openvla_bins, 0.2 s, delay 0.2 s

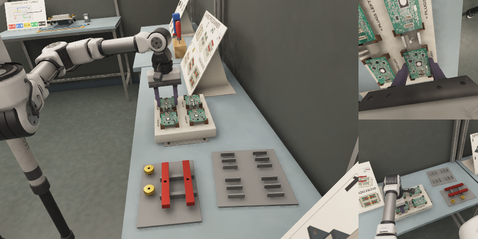R -43 -62 933, 8 85 52, -99 12 -4, 51. Base. Camera 474, -8 -85 -52

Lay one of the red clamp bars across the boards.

128 128 128 128 128 128 158 128 128 128
